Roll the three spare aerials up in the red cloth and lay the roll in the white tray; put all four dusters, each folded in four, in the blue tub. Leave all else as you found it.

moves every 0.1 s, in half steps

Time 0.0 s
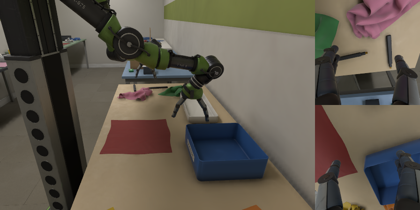C524 R533603453500600500598500481126t500425646i512574647m488574647e470521432 L475604618500600500402500519126t500575645i512426647m488426647e439548547

R497498498t500501500i500499500m500499500 L498498499t500499500i500501500m500501500
R499500492501502498500t500509500i500491500m500491500 L496498499t500491500i500509500m500509500
R500500483501504496500t500512500i500488500m500488500 L494500501500498500500t500488500i500512500m500512500
R504502468502508494500t500511500i500489500m500489500 L489500502500496500500t500489500i500511500m500511500
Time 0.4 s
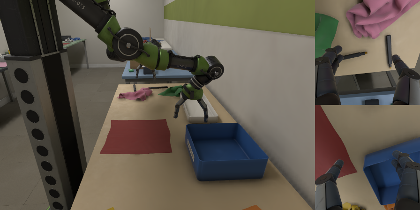C524 R533604452501600500598499480112t500435646i512564647m488564647e469522432 L475604619500600500402500519113t500566646i512436647m488436647e439548547

R506502452503512490500t500510499i500490499m500490499 L486502505500494500500t500489500i500511500m500511500
R509502432504516488500t500511500i500489500m500489500 L481504508500494500500t500489500i500511500m500511500
R507504415505520484500t500511500i500489500m500489500 L477504510500492500500t500489500i500511500m500511500
R505500401504524481500t500512500i500488500m500488500 L472506511501490498500t500489500i500511500m500511500
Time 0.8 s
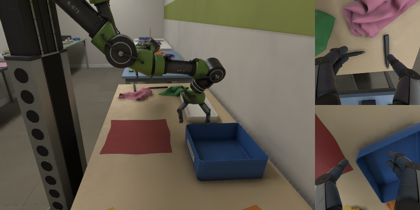C524 R535604441508600502595493471087t500447646i512551647m488551647e465527426 L472605620500600500401500515088t500553646i512448647m488448647e439547548

R499498392506526479500t500511500i500489500m500489500 L470506513501488498500t500489500i500511500m500511500
R491492386504528478500t500511500i500489500m500489500 L469508512500488500500t500489500i500511500m500511500
R484488385504530478500t500511500i500488500m500488500 L469508514500488500500t500489500i500511500m500511500
R475484386502530477500t500501500i500499500m500499500 L469508514500488500500t500489500i500512500m500512500
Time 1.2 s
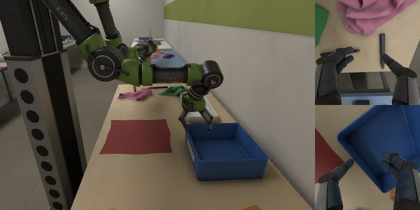C524 R535603423521598502588483455061t500460646i512538647m488538647e454536417 L468606623500600500400500508062t500540646i512461647m488461647e438547549

R469480389501528478500t500509499i500493499m500493499 L468508516500488500500t500488500i500512500m500512500
R462474391500528477500t500504500i500496500m500496500 L469508514500488500500t500496499i500503499m500503499
R455470393500528477500t500505500i500495500m500495500 L469508514500488500500t500486497i500511498m500511498
R447466400500528477500t500509498i500493499m500493499 L469508514500488500500t500496499i500503499m500503499
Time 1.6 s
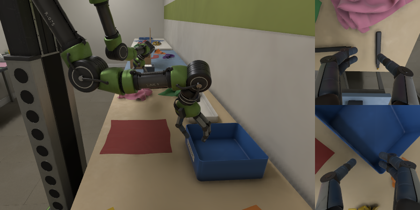C524 R529599405533594498576472442052t500465646i512534647m488534647e441543411 L463608625500600500400500501040t500528644i512471646m488471646e437547550

R441462403500528477500t500519495i500485497m500485497 L469506514502488501500t500487497i500511498m500511498
R435458411497526478500t500499500i500499500m500499500 L466508515502488501500t500501501i500500501m500500501
R431454415497526478500i500504501m500504501 L468508513500488500500t500504501i500498501m500498501
R426450422496526479500 L469510514500490500500
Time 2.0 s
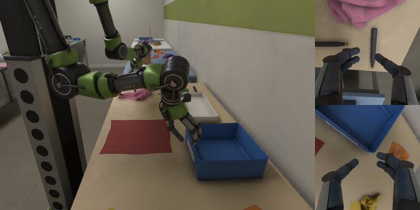C524 R519592390544589492563462432045t500468645i512530646m488530646e426548410 L458610628500600500400500494037t500527645i512473646m488473646e437547552

R424446428496526479500t500496501 L472512514500490500500
R419444434494526481500 L473516512500490500500i500499500m500499500
R417440440494526481500 L474520511500490500500
R419442449494524481500 L478522509500492500500
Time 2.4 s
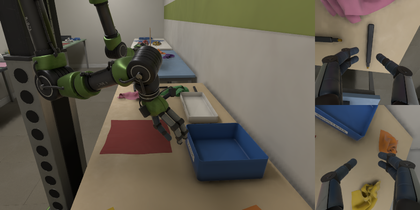C524 R506582379552583482547454425049t500466645i512533647m488533647e413551412 L454613630500600499401500489040t500529645i512472646m488472646e436546554

R424444458495522484500 L485522506
R434450468495518486500 L489522504501496498500
R444456475496516489500 L493520502
R454466481496512492500 L494516501
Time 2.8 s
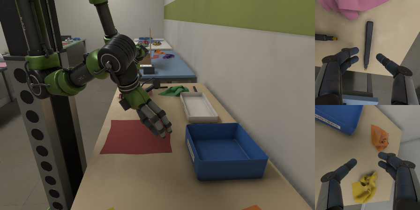C524 R496574374557578475535449422049t500466645i512533647m488533647e403551417 L452616631500600500401500486041t500529645i512472646m488472646e436546555

R465474484496510492500 L496510499
R476482489 L497506500
hold
hold
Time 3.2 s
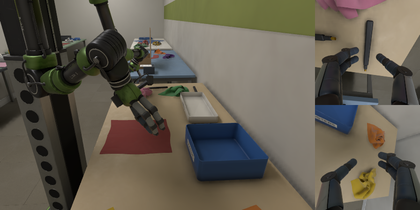C524 R492571372558577472531447421049t500466645i512533647m488533647e400551419 L452618631500600500401500486041t500529645i512472646m488472646e436546556

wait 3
L497498498
R497498498 L495498496
hold
hold
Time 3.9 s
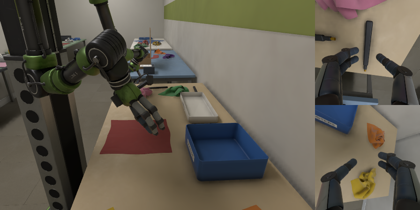C524 R492571372558577471531447421049t500466645i512533647m488533647e400551419 L452618631500600500401500486041t500529645i512472646m488472646e436546555

R497500498
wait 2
Lt500497500i500503500m500503500
L498500499t500493499i500505499m500505499
L498504499t500497500i500503500m500503500
L498508499t500492498i500507499m500507499
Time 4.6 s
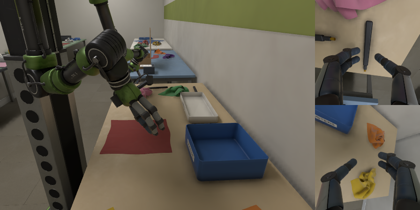C524 R492571372558577471531447421049t500466645i512533647m488533647e399551419 L452618631500600500401500486033t500525645i512475646m488475646e436546555

L498512499t500484495i500513497m500513497
L498514499t500502501i500499501m500499501
L498514499i500495501m500495501
L498514499
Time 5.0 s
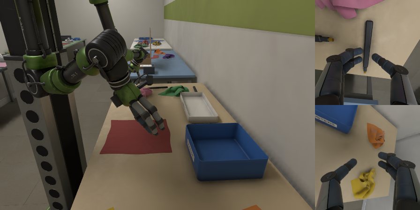C524 R492571372558577471531447421049t500466645i512533647m488533647e399551419 L452620631500600500401500486026t500521644i512479646m488479646e436546556

L498512499
L498512499
L498512499
L498514499
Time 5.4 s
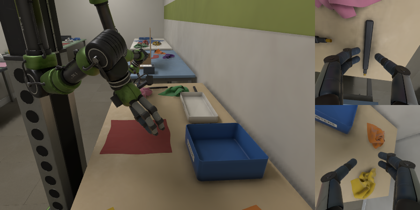C524 R492571372558577471531447421049t500466645i512533647m488533647e399551419 L452623631500600500401500486034t500526645i512475646m488475646e436545556

L498514499
L498514499
L498514499
L498512499
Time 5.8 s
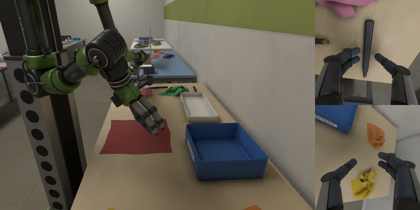C524 R492571372558577471531447421049t500466645i512533647m488533647e399551419 L452625631500600500401500486034t500526645i512475646m488475646e437545557

L498512499
L498512499
L498514499
L498514499
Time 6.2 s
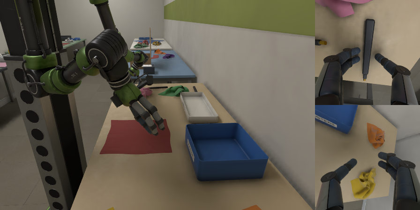C524 R492571372558577471531447421049t500466645i512533647m488533647e399551419 L452628631500600500401500486034t500526645i512475646m488475646e437545558

L498512499
L498498499
L498498499500500500500
hold
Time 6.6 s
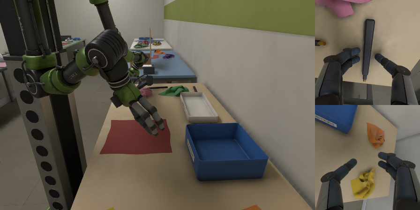C524 R492571372558577472531447421049t500466645i512533647m488533647e399551419 L452628631500600500401500486034t500526645i512475646m488475646e437545558

hold
hold
hold
Lt500495500i500504500m500504500
hold
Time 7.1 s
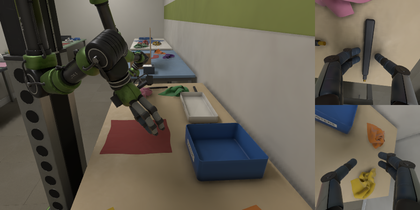C524 R492571372558577471531447421049t500466645i512533647m488533647e399551419 L452628631500600500401500486031t500524645i512477646m488477646e437545558

Lt500495500i500504500m500504500
Lt500495500i500504500m500504500
Lt500495500i500504500m500504500
Lt500495500i500504500m500504500
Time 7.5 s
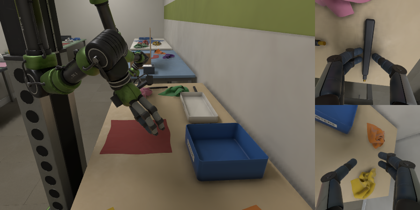C524 R492571372558577471531447421049t500466645i512533647m488533647e399551419 L452628631500600500401500486020t500518645i512481646m488481646e437545558

Lt500495500i500504500m500504500
Lt500495500i500504500m500504500
Lt500499500i500504500m500504500
Lt500497498i500502499m500502499
Lt500492497i500505498m500505498
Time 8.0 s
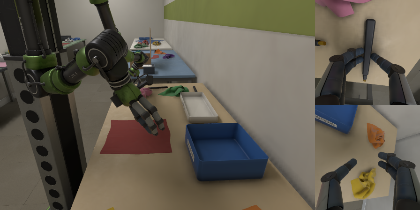C524 R492571372558577471531447421049t500466645i512533647m488533647e399551419 L452628631500600500401500486015t500516645i512484647m488484647e437545558

Lt500487494i500508496m500508496
Li500509497m500509497
Lt500488495
Li500510497m500510497
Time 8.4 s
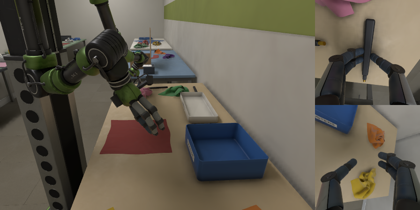C524 R492571372558577471531447421049t500466645i512533647m488533647e399551419 L452628631500600500401500486013t500514644i512484646m488484646e437545558

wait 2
R498498499 L497496500
R498490499e500490500 L497488500e500490500
R498474499e500474500 L498472499e500474500
R497454498e500458500 L498454499e500458500
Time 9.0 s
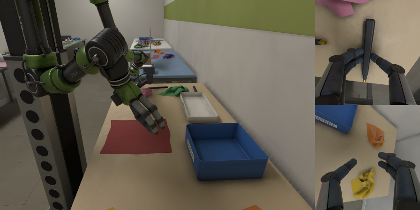C524 R492570372558577471531447421049t500466645i512533647m488533647e400550419 L452626631500600500401500486013t500514644i512484646m488484646e437543558

R497440498e504448498 L497438498e500450497
R497434498e504446498 L497434498e498446496
R497436498e501444498 L497436498e500446497
R496442499e500444500 L498440499e500444500
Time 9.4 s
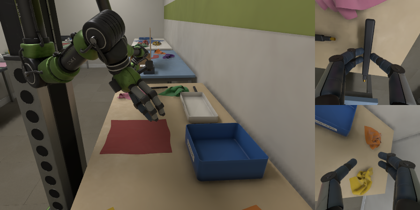C524 R492560372558577471531447421049t500466645i512533647m488533647e400541419 L452616631500600500401500486013t500514644i512484646m488484646e437535557

R498446499e500444500 L498442499e502444501
R498446499e499444502 L498444499e502444501
R498454499e496444502 L498452499e502442504
R497468498e495454504 L498466499e502452504
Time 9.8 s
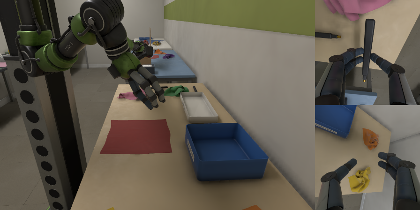C524 R492551372558576471531447421049t500466645i512533647m488533647e400532419 L452607631500600500401500486013t500514644i512484646m488484646e437526557

R496484499 Lt500490496m500510496
hold
hold
hold
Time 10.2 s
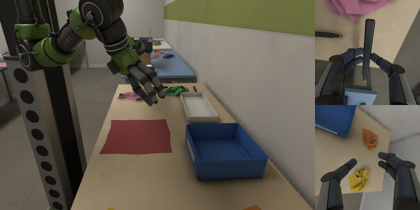C524 R492549372558577471531447421049t500466645i512533647m488533647e399529419 L452606631500600500401500486013t500514644i512484646m488484646e437522558

hold
L504498488
L511498476
L520498460
L528496443
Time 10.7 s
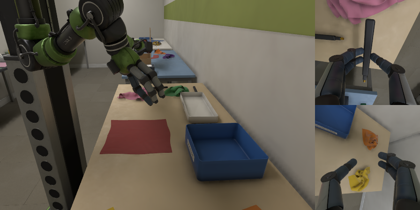C524 R492549372558577471531447421049t500466645i512533647m488533647e399529419 L454606628500600500401500486013t500514644i512484646m488484646e437523556

L538496426500502500500
L546496412
L554496398500504500500
L557496391
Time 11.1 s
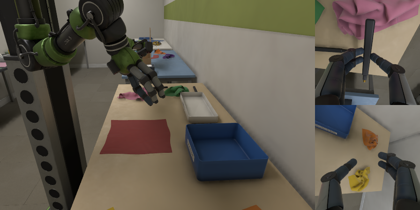C524 R492549372558577471531447421049t500466645i512533647m488533647e399529419 L461605615500600500401500487013t500514644i512484646m488484646e435526546

L561496386502504497500
L561496383505504494500
L562498381509504492500
L561498383510502487500
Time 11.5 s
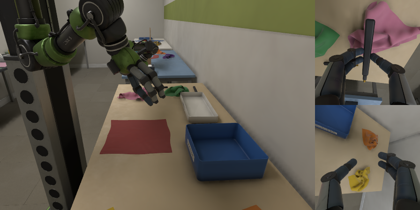C524 R492549372558577471531447421049t500466645i512533647m488533647e399529419 L472605596502600503401502490013t500514644i512484646m488484646e431528534

L559498382511502486500
L559496382508504483500
L559496382505504484500
L556498382502504484500
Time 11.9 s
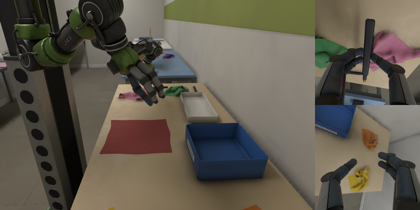C524 R492549372558577471531447421049t500466645i512533647m488533647e399529419 L482604577509599509401510492013t500514644i512484646m488484646e424529526

L552500381500504487500
L544500378496504489500t500490497i500511496
L531502373493502490500
L518504370491502488500
